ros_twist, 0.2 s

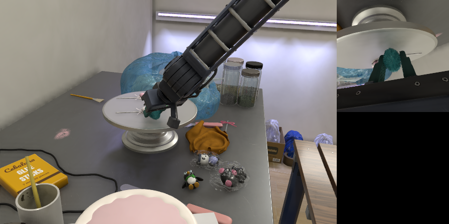R 144 718 147, 51 50 -70, -70 71 0, 31. Camera -615 480 510, 88 22 -42, 26 -97 3

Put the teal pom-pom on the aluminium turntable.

twist: {linear: {x: 0.002, y: 0.000, z: -0.010}, angular: {x: 0.00, y: 0.00, z: 0.00}}
gripper: {position: 0.030}
